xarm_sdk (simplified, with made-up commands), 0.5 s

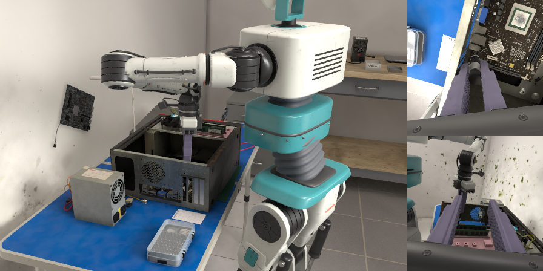R 448 -224 353, -23 97 1, 97 23 0, 42. L 298 189 153, -5 10 -99, 75 -65 -10, 17. Base. Camera -555 1032 739, 63 -68 -38, -73 -68 1
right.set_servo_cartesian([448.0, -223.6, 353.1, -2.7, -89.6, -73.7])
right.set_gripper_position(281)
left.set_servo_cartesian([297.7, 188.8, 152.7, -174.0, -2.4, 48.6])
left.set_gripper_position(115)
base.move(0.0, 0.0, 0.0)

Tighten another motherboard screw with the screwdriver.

right.set_servo_cartesian([447.9, -223.4, 353.1, -3.1, -89.6, -73.4])
left.set_servo_cartesian([297.3, 188.7, 149.4, -173.5, 0.0, 26.6])
left.set_gripper_position(1)
base.move(-0.1, 0.0, 0.0)
